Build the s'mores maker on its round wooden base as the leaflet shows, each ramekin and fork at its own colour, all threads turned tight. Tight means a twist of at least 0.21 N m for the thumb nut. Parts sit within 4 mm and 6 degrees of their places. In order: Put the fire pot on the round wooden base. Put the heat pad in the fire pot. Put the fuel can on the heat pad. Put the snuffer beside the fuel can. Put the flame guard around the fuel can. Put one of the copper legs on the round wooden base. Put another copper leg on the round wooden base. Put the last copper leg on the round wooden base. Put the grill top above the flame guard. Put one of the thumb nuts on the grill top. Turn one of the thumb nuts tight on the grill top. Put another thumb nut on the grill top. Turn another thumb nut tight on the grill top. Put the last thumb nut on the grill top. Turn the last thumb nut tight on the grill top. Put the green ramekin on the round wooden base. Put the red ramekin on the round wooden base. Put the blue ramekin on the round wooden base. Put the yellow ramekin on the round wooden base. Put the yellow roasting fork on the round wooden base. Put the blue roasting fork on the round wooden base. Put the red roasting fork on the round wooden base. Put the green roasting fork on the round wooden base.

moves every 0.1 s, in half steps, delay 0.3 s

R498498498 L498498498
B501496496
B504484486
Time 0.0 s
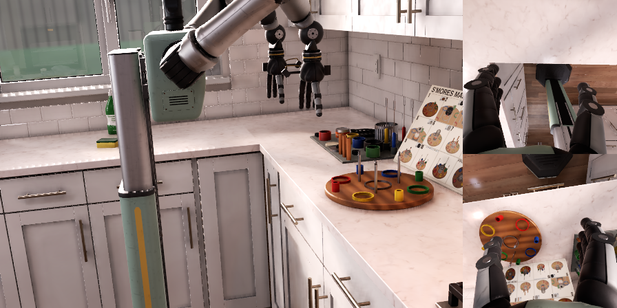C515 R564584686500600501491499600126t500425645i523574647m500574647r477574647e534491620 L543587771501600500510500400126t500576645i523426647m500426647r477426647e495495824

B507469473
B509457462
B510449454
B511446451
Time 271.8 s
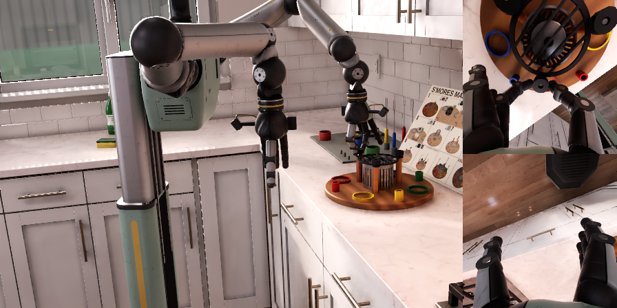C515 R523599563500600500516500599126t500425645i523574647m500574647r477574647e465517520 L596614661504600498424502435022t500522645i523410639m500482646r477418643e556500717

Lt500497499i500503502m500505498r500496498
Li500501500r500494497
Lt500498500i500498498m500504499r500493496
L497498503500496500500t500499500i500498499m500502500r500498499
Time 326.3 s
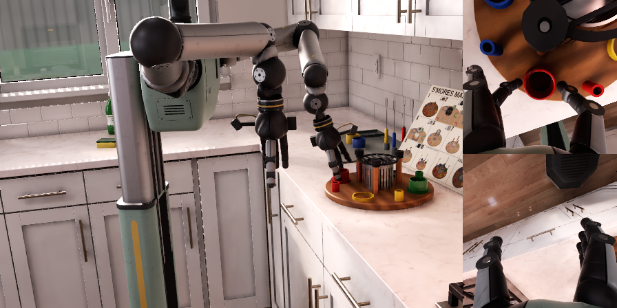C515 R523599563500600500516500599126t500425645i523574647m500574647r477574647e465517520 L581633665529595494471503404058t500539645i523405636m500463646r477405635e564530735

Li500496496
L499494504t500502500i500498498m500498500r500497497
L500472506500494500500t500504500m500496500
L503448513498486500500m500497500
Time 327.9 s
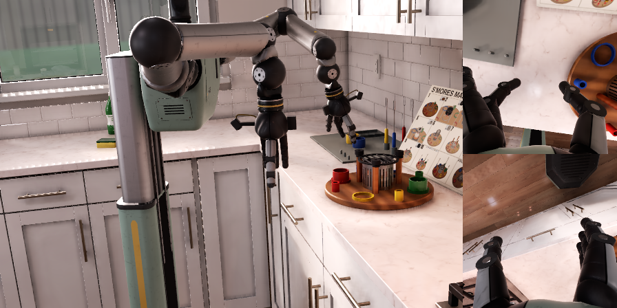C515 R523598563500600500516500599126t500425645i523574647m500574647r477574647e465517520 L597615713528596510528502404065t500542645i523397629m500460646r477398629e550518766

L538516617500462498500
L537518613502464500500
L536522610502464500500
L537522604500466498500
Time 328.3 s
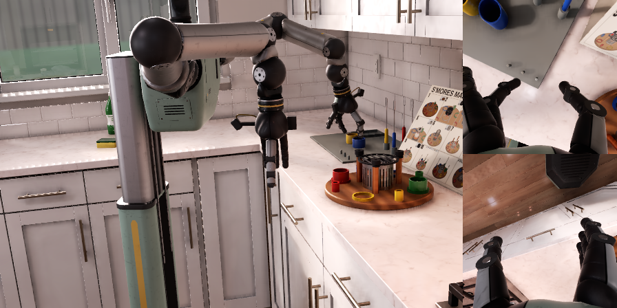C515 R523598564500600500516500599126t500425645i523574647m500574647r477574647e465517520 L606618739524596517553502415065t500542645i523397629m500460646r477398629e544522776

L534524600500468498500
L530522592502468499500
L525518579502474499500
L520514559500480498500
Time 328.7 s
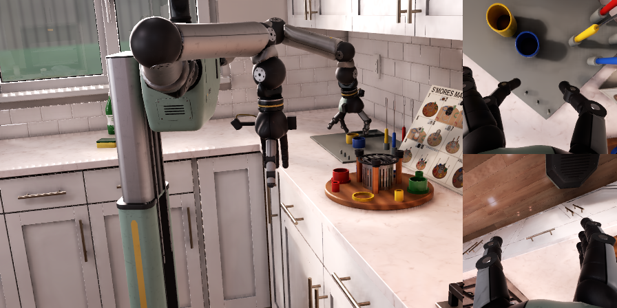C515 R523598564500600500516500599126t500425645i523574647m500574647r477574647e465517520 L615623763518596523574502433065t500542645i523397629m500460646r477398629e542527779

L511506532
hold
hold
hold
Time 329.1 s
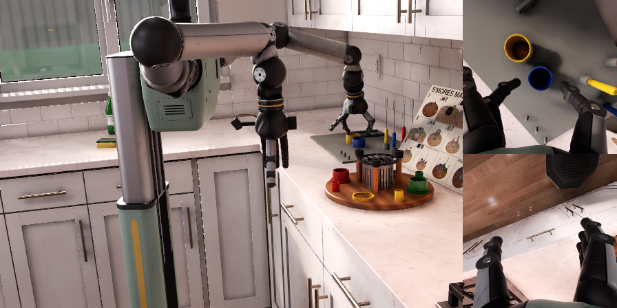C515 R523598564500600500516500599126t500425645i523574647m500574647r477574647e465517520 L620627779514596526585502447065t500542645i523397629m500460646r477398629e544531777

L498498500500498500500
hold
L498508500
L497524497
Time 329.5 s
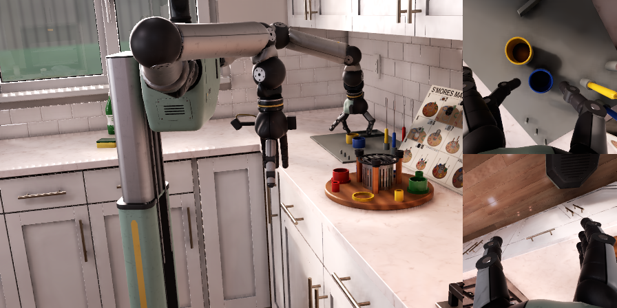C515 R523598564500600500516500599126t500425645i523574647m500574647r477574647e465517520 L620627779514595526585502447065t500542645i523397629m500460646r477398629e544531777

L497534497
L499534498
L498524500e508522494
L498510500e502516499
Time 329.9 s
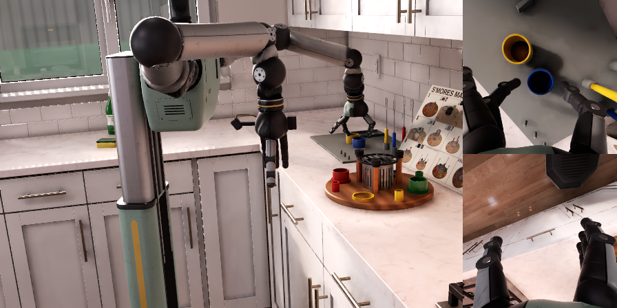C515 R523598564500600500516500599126t500425645i523574647m500574647r477574647e465517520 L620631779513596526585502448065t500542645i523397629m500460646r477398629e545533777

hold
hold
hold
hold
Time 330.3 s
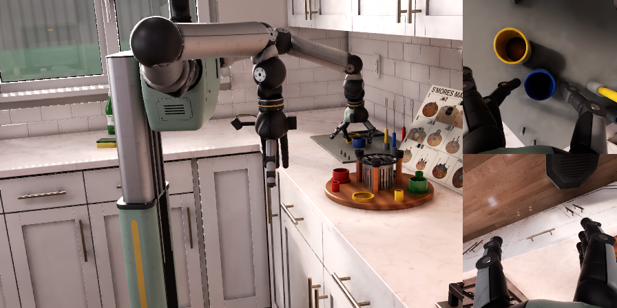C515 R523598564500600500516500599126t500425645i523574647m500574647r477574647e465517520 L621636779514596526585502448065t500542645i523397629m500460646r477398629e546536776

hold
L496498499
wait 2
L498498500
hold
Lt500498500m500502500
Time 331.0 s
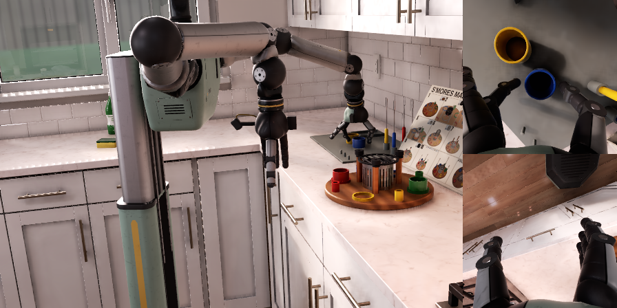C515 R523598564500600500516500599126t500425645i523574647m500574647r477574647e465517520 L621636779514595526585502448065t500542645i523397629m500460646r477398629e546536776

Lt500495500m500505500
Lt500491500m500509500
Lt500489500m500511500
Lt500499500m500501500
Lt500495500i500502502m500508499r500501501
Lt500489498i500506505m500517496r500505504
Lt500483496m500526493r500506505
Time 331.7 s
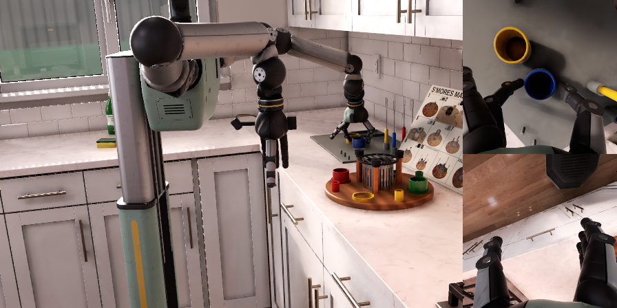C515 R523598564500600500516500599126t500425645i523574647m500574647r477574647e465517520 L621636779514595526585502448050t500535645i523397629m500467647r477398629e546536776

Lt500483496i500506505m500523493r500506505
Lt500482495i500506505m500525492r500506505
Li500507505r500507505
Li500507505r500507504
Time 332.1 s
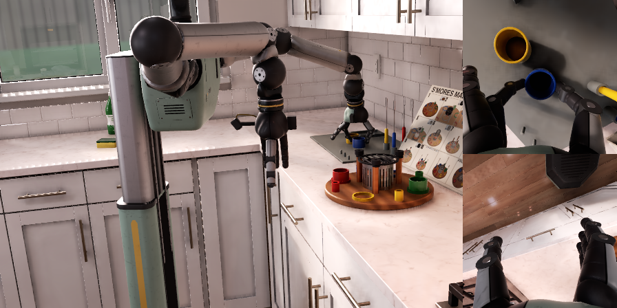C515 R523598564500600500516500599126t500425645i523574647m500574647r477574647e465517520 L621636779514595526585502448044t500533645i523402633m500471646r477402633e546536776

Li500507504r500507504
L497496495t500483496i500507504r500507504
L497486470500504500500i500506503r500507504
L498476442500506500500i500506503r500507504
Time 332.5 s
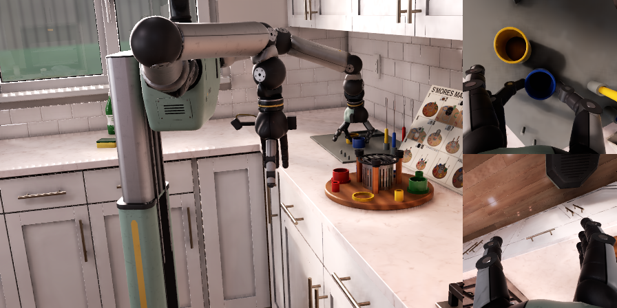C515 R523598564500600500516500599126t500425645i523574647m500574647r477574647e465517520 L621636779514596526585502448044t500533645i523410639m500471646r477411639e546537776

L500468418500508500500i500506503r500507503
L499466401500512500500
L499470390500512500500i500504502
L499474382500512500500
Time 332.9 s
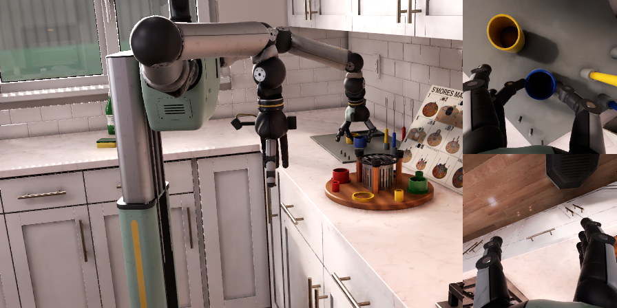C515 R523598564500600500516500599126t500425645i523574647m500574647r477574647e465517520 L621633770514596526584502445044t500533645i523418643m500471646r477418643e547535775

L500480378500514500500e539488438
L501484376500514500500e539484429
L501488376500514500500e539486421
L499492376500514500500e537482412
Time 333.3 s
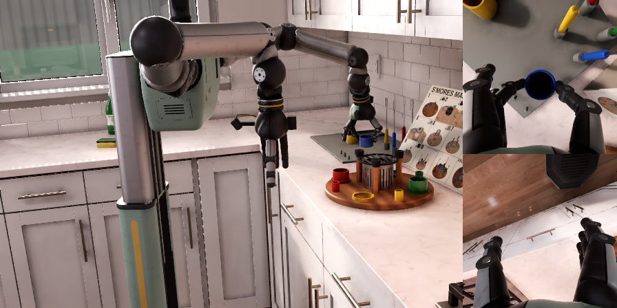C515 R523598564500600500516500599126t500425645i523574647m500574647r477574647e465517520 L621627745517595525578502437044t500533645i523422645m500471646r477422645e552532768

L499494374500514500500e534490408
L500494378500512500500e528496408
L501498376498514501500
L502500379498514500500e517500401
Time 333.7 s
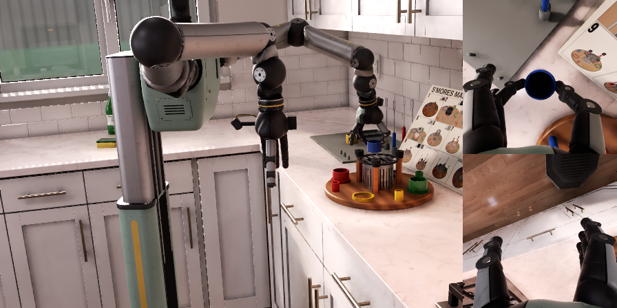C515 R523598564500600500516500599126t500425645i523574647m500574647r477574647e465517520 L621625717520595523571503429044t500533645i523422645m500471646r477422645e559528751

L500506386500512500500e510496395
L500510395500512500500
L501512416498510500500
L500516436498508500500
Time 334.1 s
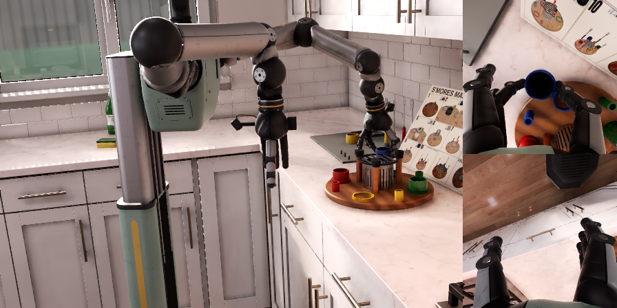C515 R523599564500600500516500599126t500425645i523574647m500574647r477574647e465517520 L622625690521595521563503423044t500533645i523422645m500471646r477422645e564528731

L500510467
hold
L497498503
hold
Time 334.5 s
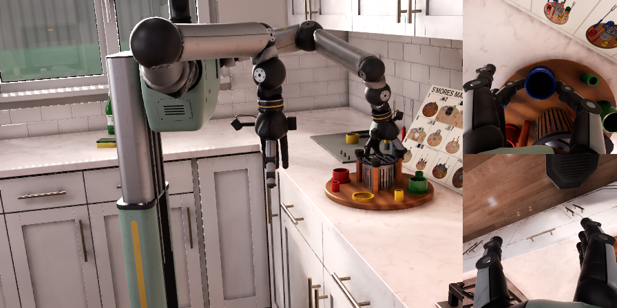C515 R523599563500600500516500599126t500425645i523574647m500574647r477574647e465517520 L623628672523596519558503419044t500533645i523422645m500471646r477422645e565530713

hold
hold
hold
L497498503
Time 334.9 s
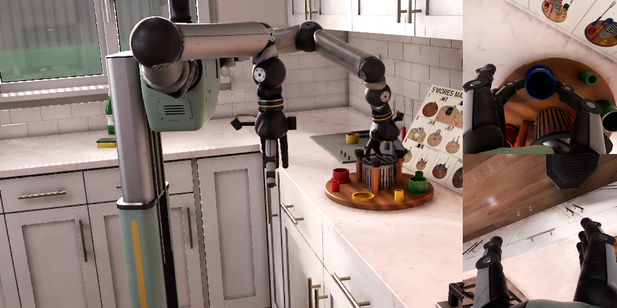C515 R523599564500600500516500599126t500425645i523574647m500574647r477574647e465517520 L623628672523596519558502419044t500533645i523422645m500471646r477422645e565530712

hold
hold
hold
L499502506
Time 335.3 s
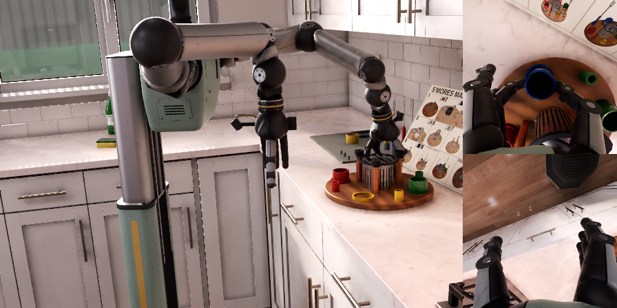C515 R523599563500600500516500599126t500425645i523574647m500574647r477574647e465517520 L622628672523596519558502419044t500533645i523422645m500471646r477422645e565530712

L499506506
L499508506
L499510506
L499512504
L499512504
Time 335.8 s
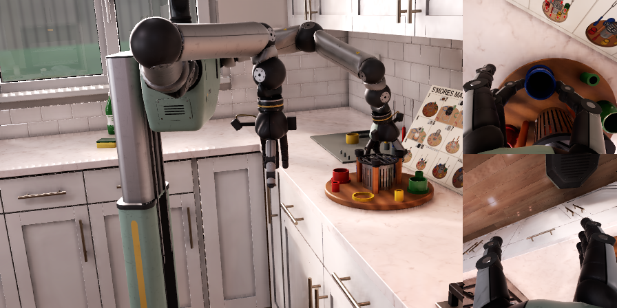C515 R523599563500600500516500599126t500425645i523574647m500574647r477574647e465517520 L623629673523596519558502419044t500533645i523422645m500471646r477422645e565531712

L497508503
hold
hold
Lt500487497m500519495
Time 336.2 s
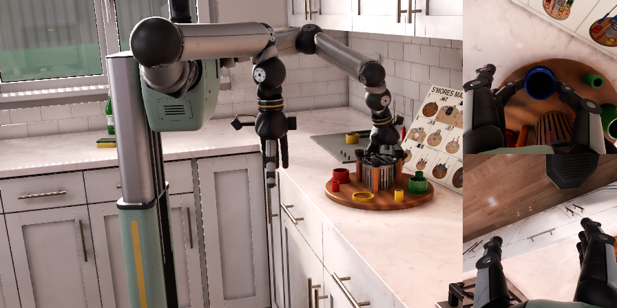C515 R523599563500600500516500599126t500425645i523574647m500574647r477574647e465517520 L623632673523596519558502419044t500533645i523422645m500471646r477422645e565533712

Lt500496499m500507499
Lt500501500m500499500
hold
Lt500501500
Lm500499500
Lt500503500i500497499m500497500r500497499
Lt500506500i500490495m500493500r500490495
Lt500506500i500486492m500494500r500486493
Lt500503500i500483489m500496500r500486492
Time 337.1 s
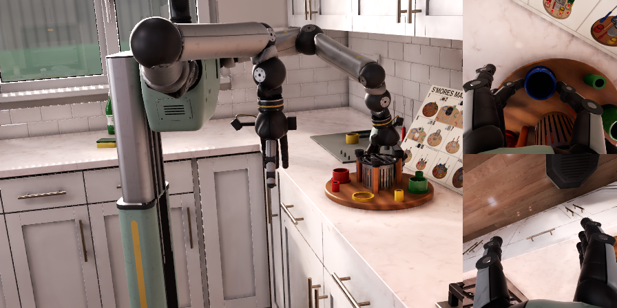C515 R523599563500600500516500599126t500425645i523574647m500574647r477574647e465517520 L623632673523596519558502419049t500535645i523422645m500468646r477422645e565533712

Lm500499500r500487492
Li500490492r500489492
Li500494495r500492494
Li500496496
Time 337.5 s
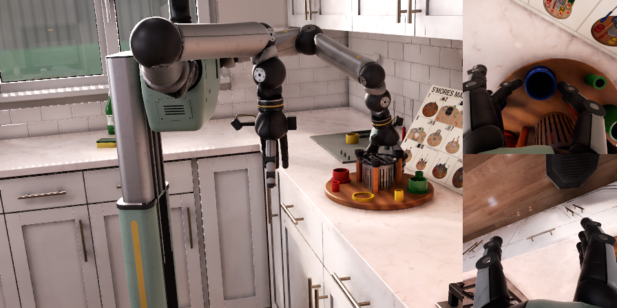C515 R523599563500600500516500599126t500425645i523574647m500574647r477574647e465517520 L623632673523596519558502419059t500540645i523409638m500463646r477409638e565533712

Lr500498498
L503498505t500502500m500498500
L523494522500494500500t500503500i500499499m500497500r500498498
L544492546500486500500m500497500r500497497
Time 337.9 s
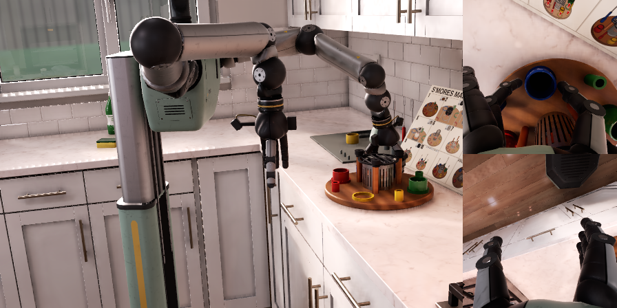C515 R523599563500600500516500599126t500425645i523574647m500574647r477574647e465517520 L623632673523596519558502419059t500540645i523399630m500463646r477399631e565533712

L539490582500486502500
L522490615498492501500
L504490629498496501500
L491492634498500501500
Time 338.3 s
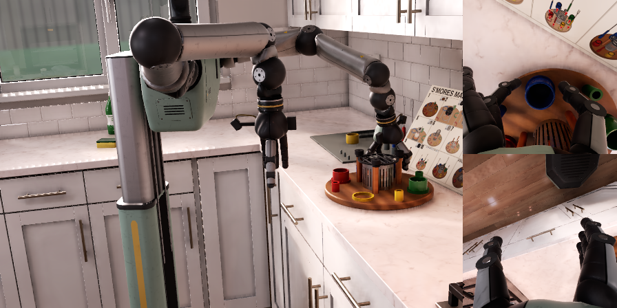C515 R523599563500600500516500599126t500425645i523574647m500574647r477574647e465517520 L628632678522596520562503422063t500541645i523398629m500460646r477400631e565534712

L484492628498502501500
L480494627498504501500
L481494623498506501500e470484592
L480494627499504504500
